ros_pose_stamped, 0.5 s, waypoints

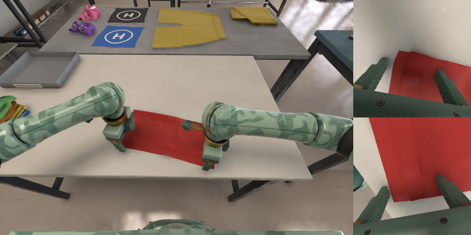R 364 -105 14, 0 0 -100, 98 -20 0, 84. L 429 182 15, -2 0 -100, 98 -19 -2, 84. Base. Head 0 54. Camera 158 0 516, 59 0 -81, 0 -100 0
right_pose: {position: {x: 0.3642, y: -0.1055, z: 0.0138}, orientation: {x: -0.774, y: -0.633, z: -0.001, w: 0.002}}
right_gripper: {position: 0.0837}
left_pose: {position: {x: 0.4287, y: 0.1821, z: 0.0146}, orientation: {x: -0.772, y: -0.636, z: 0.006, w: 0.005}}
left_gripper: {position: 0.0837}
base: {forward: 0.0000, left: 0.0000, turn_left: 0.000}
head: {pan: -0.002, tilt: 0.943}

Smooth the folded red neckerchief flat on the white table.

right_pose: {position: {x: 0.3596, y: -0.1044, z: 0.0123}, orientation: {x: -0.774, y: -0.633, z: 0.001, w: 0.005}}
left_pose: {position: {x: 0.4238, y: 0.1831, z: 0.0138}, orientation: {x: -0.772, y: -0.636, z: 0.006, w: 0.005}}
left_gripper: {position: 0.0836}
base: {forward: -0.0001, left: 0.0000, turn_left: 0.000}
